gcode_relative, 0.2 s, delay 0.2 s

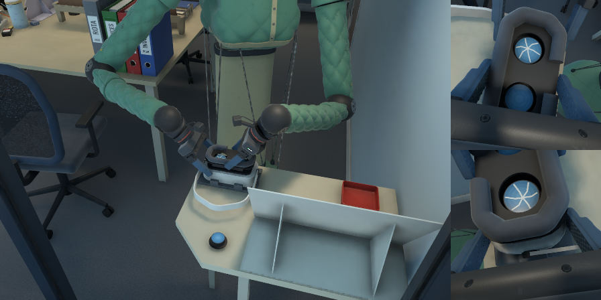R 559 -221 54, 26 65 -71, 93 -37 0, 96. L 586 -158 96, -22 -56 -80, -93 37 0, 83. Camera 1489 -295 855, -77 10 -63, 12 99 0

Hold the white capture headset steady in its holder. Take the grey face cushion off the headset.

T1 G91 G1 X0.0 Y0.0 Z0.0 A0.0 B0.0 C0.0 S85.6
T2 G91 G1 X-0.2 Y-0.1 Z0.8 A0.0 B0.0 C0.0 S73.2
